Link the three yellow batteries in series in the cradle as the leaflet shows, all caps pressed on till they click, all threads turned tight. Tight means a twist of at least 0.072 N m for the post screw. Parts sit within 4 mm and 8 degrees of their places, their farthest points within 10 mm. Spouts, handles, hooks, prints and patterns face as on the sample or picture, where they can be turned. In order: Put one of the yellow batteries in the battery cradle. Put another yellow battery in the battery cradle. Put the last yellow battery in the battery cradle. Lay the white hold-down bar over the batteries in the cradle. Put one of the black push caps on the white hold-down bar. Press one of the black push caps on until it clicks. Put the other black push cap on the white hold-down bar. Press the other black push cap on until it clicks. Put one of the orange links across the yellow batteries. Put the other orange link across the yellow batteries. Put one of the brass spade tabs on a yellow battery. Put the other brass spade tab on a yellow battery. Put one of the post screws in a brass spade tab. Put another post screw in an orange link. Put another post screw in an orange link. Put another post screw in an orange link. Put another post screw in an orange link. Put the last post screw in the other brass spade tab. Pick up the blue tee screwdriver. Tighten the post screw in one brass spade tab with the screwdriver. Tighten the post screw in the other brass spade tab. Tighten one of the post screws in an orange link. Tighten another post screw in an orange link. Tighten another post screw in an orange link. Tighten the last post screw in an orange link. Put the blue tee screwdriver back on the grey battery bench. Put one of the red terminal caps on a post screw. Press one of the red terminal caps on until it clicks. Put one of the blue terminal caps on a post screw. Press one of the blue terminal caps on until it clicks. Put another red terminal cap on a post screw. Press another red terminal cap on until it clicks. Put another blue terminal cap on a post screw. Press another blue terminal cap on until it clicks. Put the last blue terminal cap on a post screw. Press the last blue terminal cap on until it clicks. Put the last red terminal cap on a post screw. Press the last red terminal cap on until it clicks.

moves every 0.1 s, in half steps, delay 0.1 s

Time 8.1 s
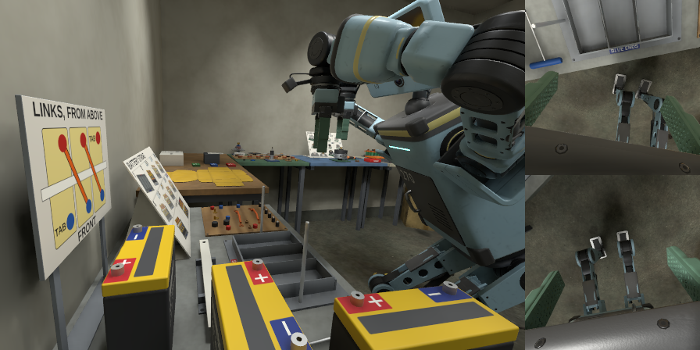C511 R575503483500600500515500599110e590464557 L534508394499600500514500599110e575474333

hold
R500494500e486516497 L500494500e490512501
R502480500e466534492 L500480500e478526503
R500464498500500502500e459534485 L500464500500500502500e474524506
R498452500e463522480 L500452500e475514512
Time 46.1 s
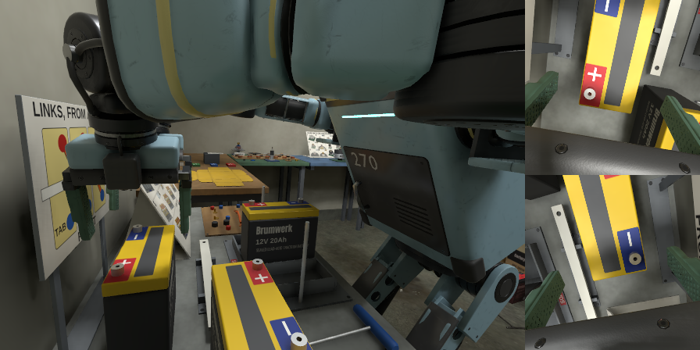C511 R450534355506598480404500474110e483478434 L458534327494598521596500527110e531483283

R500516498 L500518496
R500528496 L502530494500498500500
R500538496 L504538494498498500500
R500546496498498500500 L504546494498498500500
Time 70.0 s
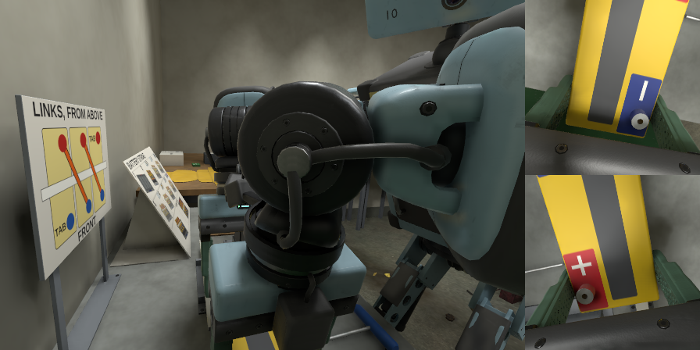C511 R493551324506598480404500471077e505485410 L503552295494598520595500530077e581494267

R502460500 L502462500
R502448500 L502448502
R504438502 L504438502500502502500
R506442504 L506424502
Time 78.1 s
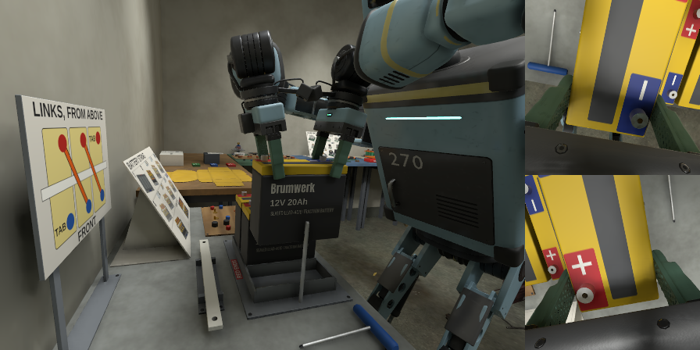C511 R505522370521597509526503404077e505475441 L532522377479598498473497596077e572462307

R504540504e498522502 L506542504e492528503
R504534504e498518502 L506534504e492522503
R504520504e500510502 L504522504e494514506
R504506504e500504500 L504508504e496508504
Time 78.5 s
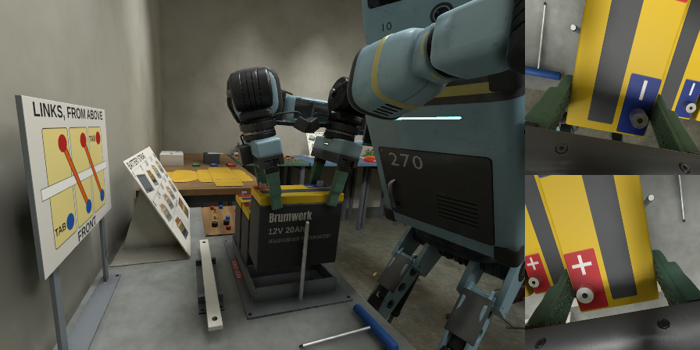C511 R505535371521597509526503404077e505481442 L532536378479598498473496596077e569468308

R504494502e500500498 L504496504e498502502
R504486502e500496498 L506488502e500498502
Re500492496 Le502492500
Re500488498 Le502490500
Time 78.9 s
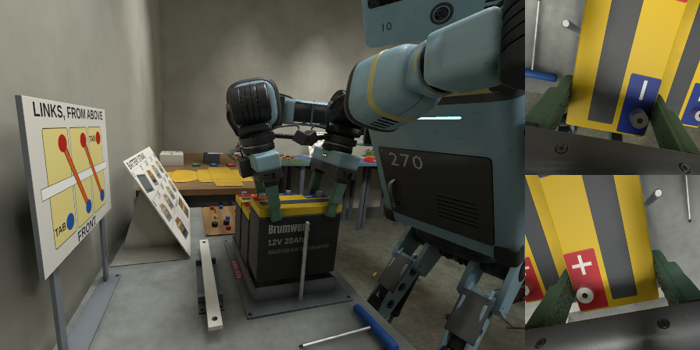C511 R505539371521597509526503404077e505483442 L532539378479598498473496596077e569470308

Re500488498 Le502490500
R504476500e502486500 Le500490498
Re502486500 Le500490498
Le502490500
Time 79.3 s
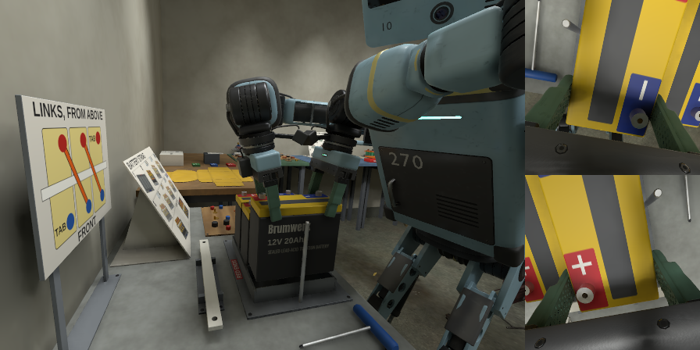C511 R505539371521597509526503404077e505482442 L532539378479598498473496596077e569470308

R504480500500498502500e500492498 L506482502502498502500e502492500
R504482500e500494496 L506484502e502494500
R504488500500498502500e500496494 L506490502e502498500
R506496500502498502500e500500494 L508500503502498502500e502506500
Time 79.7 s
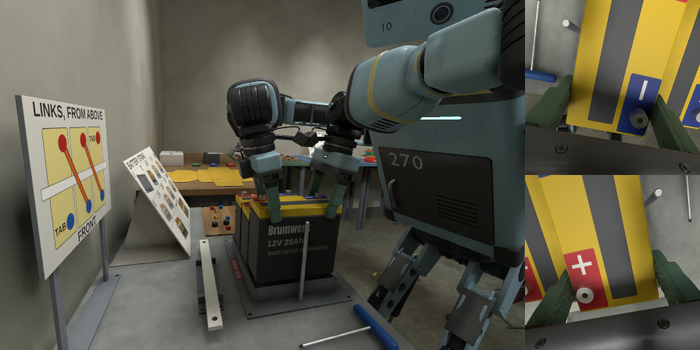C511 R505540371520597509527504404077e505483442 L532541378478598498472496596077e569471308

R506504502e500502496 L508508503e500508504
R504508502e500502496 L506510502e500508506
R502510502e500504496 L504510502e498508506
R502510500e500508498 L504510500e498510506
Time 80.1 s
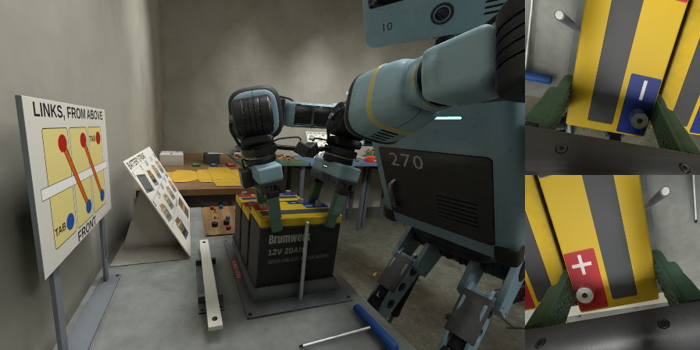C511 R505546371520597510527504404077e505486442 L532547378478598498472495596077e568474309

R502500500e500502500 L504502500e500504506
R504496502e500498500 L506496502e500500506
R504492500e500498500 L506494502e500498506
R504494500e500498500 L506494500e502500502
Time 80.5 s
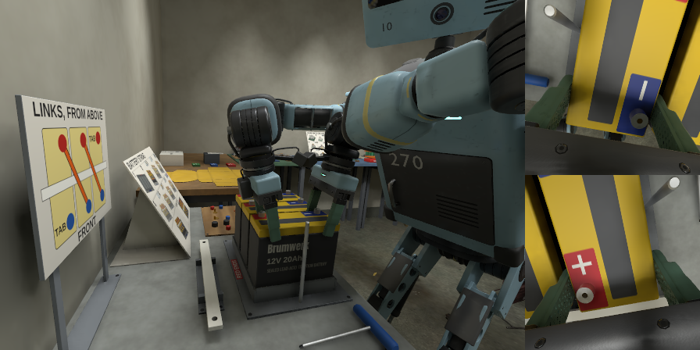C511 R505549371520597510527504404077e505488442 L532550379478598498472496596077e567476309

Re500496498 L506496500e502500500
Re500496498 Le500500500
Re500498498 Le500500500
Re500498498 Le500500500
Re500496498 Le500500500
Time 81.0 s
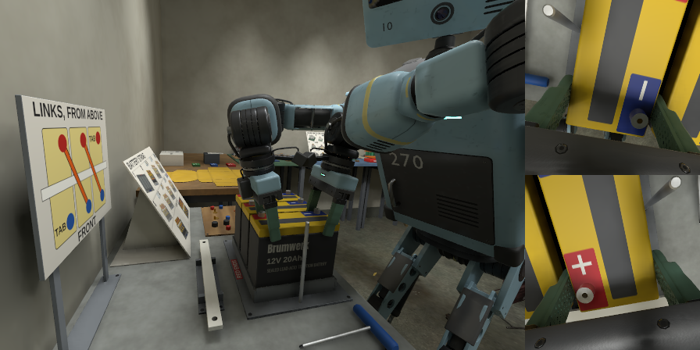C511 R505549371520597510527504404077e505488442 L532550379478598498472496596077e567476309

Re500496498 Le500500500
R500480498500500500500 L504480500500500500500
hold
hold
hold
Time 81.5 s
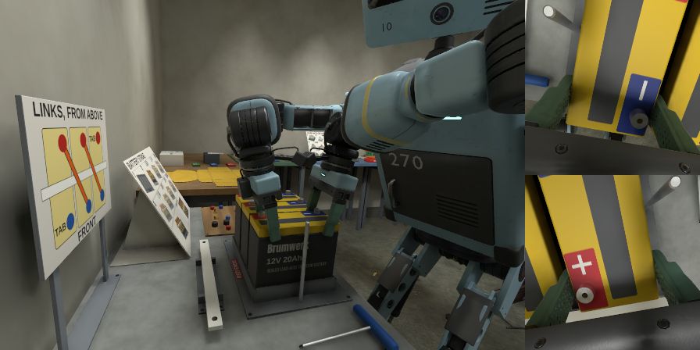C511 R505549371520597510527504404077e505488442 L532550379478598498472496596077e567476309

R502478500 L506480500
hold
hold
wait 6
R504496500500500500510 L504498500500500500510
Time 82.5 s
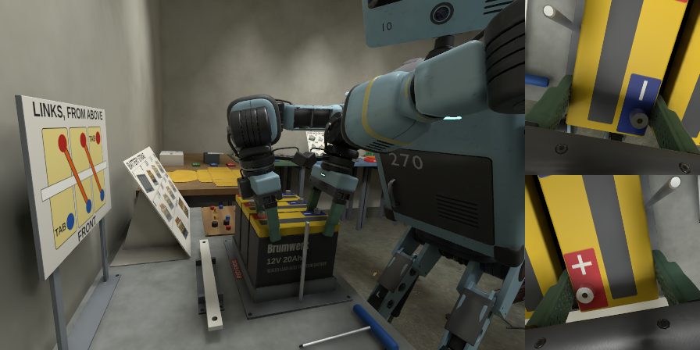C511 R505549371520597510527504404077e505488442 L532550379478598498472496596077e567476309

R504496500500500500504 L504498500500500500504
R504504504 L506500502
hold
R504508500502500500500 L504506498
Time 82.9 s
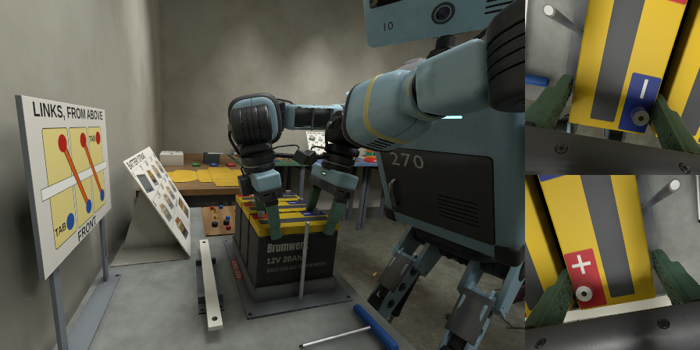C511 R505548371520598509527503404081e505488442 L532549379478597497472496596081e567476309

R504512498502500502500 L504512498502500500500
hold
R504500498 L502502496
R504488498 L502490498
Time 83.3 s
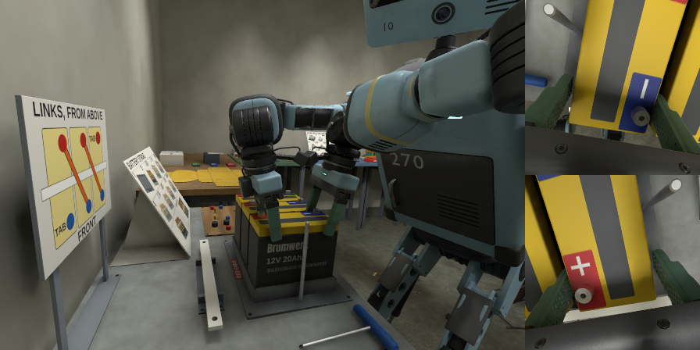C511 R505549372519598510527504404082e505488442 L532549379477597499472495596082e568476309

R504474498 L502476498
R502462498 L504460496
R498452496502502500500 L505446492502502502500
R486450493502512500465 L509438483500508500528e520462475
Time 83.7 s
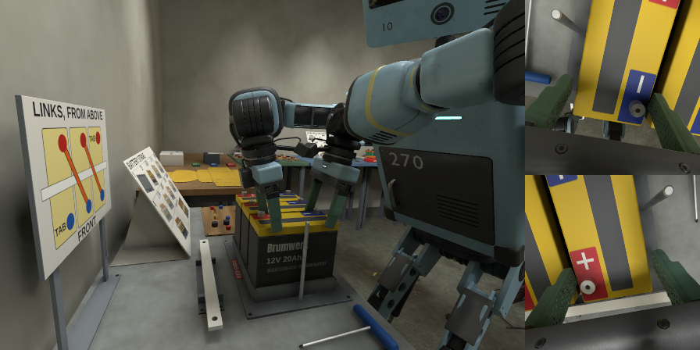C511 R505541371519598509527504404081e505485442 L533542378477597498473495596081e569472308

R471460490502526502500e502474494 L518436467500518498500e533460460
R452474491500540502500e502480498 L523438451502526496500e548468445
R441484490500550504500 L526440434502530496500
R438494496502560506500 L529442418500528494500
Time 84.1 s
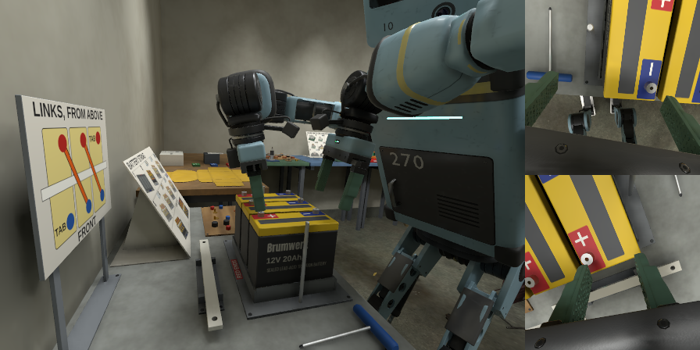C511 R496535369520598504499504400046e505481441 L538528368479598503490494599110e579465296

R442496502501562508500 L526446412501522492500
R447496511501562510500 L520448409501514490500
R455496517503562510500e497486522 L514450407499506488500e565488452
R463496522505562512500e496482524 L506452404497500488500e557486464
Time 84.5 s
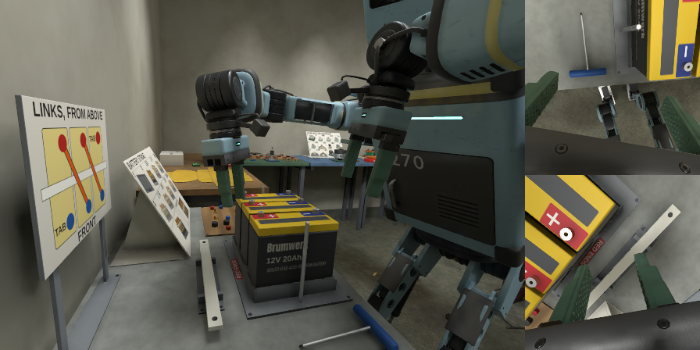C511 R484534371513599497453504412046e504479444 L542517348486599506501494600110e594463282

R468496526505564512500e496484526 L500454404497494486500e548488473
R476498526505560510500e496486526 L496460408495492486500e535488482
R482504529507556511500 L492464413493488488500
R488518523507548511500 L491468427495488490500
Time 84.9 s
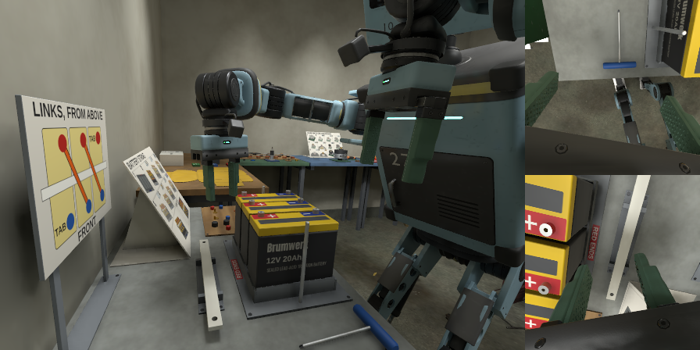C511 R479534377504600498419502442046e504477450 L542508328496600502495498600110e603461277

R495540518506534506500 L491476449496490494500
R497558512502520502500 L494488470496494496500
R497568508 L497496488
R500564504e498526496
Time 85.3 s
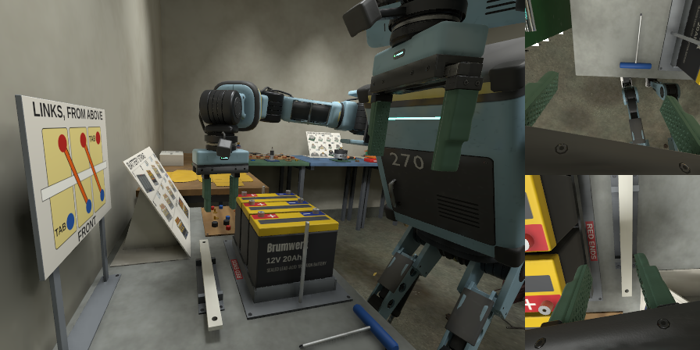C511 R477545379500600500410500457046e503482451 L541504320500600500490500599110e604460277

R500546500
R500524500
R500508500 L500500500
hold
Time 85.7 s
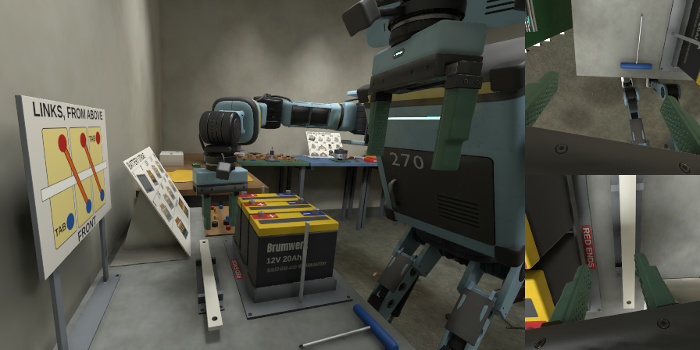C511 R477552380500600500410500457046e503484451 L541504320500600500490500599110e604460277

R500500500
hold
R498506500502502500500
R494520498502506500500
R490540495500508500500
R484562493500512500500
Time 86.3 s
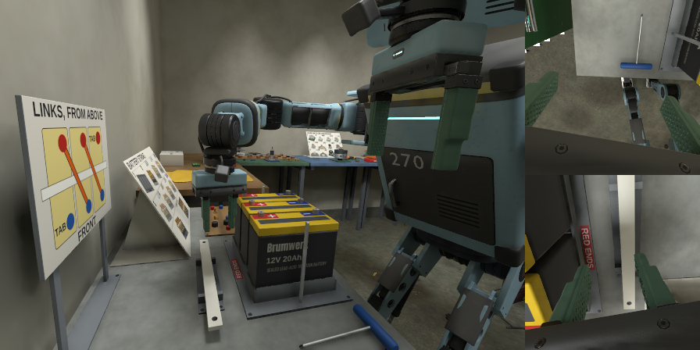C511 R477555379500600501409501460046e503487449 L541504320500600500490500599110e604460277

R483574491500516500500
R483576491500518502500
R484568495500514502500e510534477
R492558495500508500500e509528479
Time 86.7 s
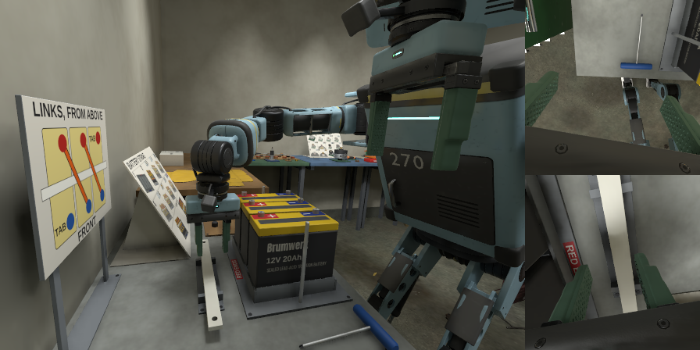C511 R473571377500600501404500471046e505496443 L541504320500600500490500599110e604460277

R496542498e507522486
R498530500
R498516500
hold
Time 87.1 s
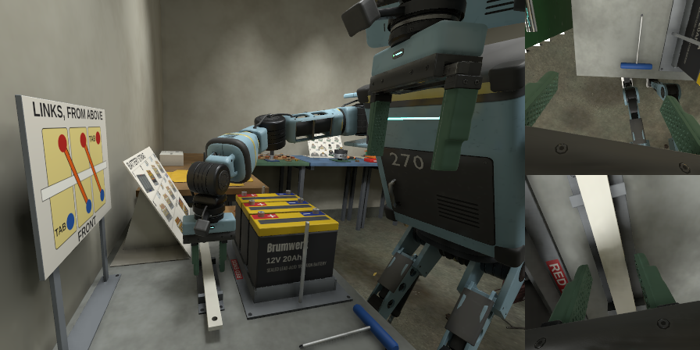C511 R472579377500600501404500473046e506500441 L541504320500600500490500599110e604460277

hold
hold
R500500500500500500460
R500500500500500500460
R500500500500500500460
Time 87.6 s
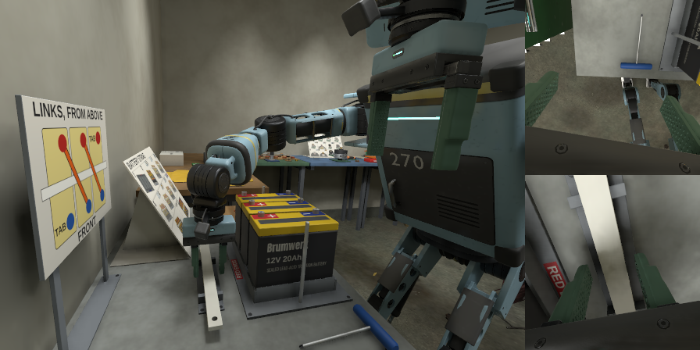C511 R472580377500600501404500473035e506501441 L541504320500600500490500599110e604460277

R500500500500500500472
hold
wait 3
R500492500
R500480500
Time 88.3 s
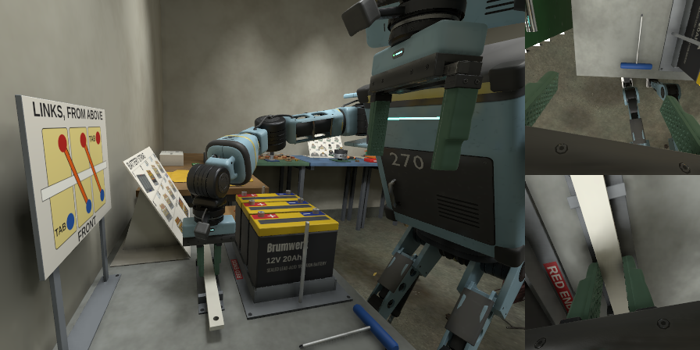C511 R472579377500600501404500473023e506500441 L541504320500600500490500599110e604460277

R500458500
R500436500
R498414500
R498402500e493444516
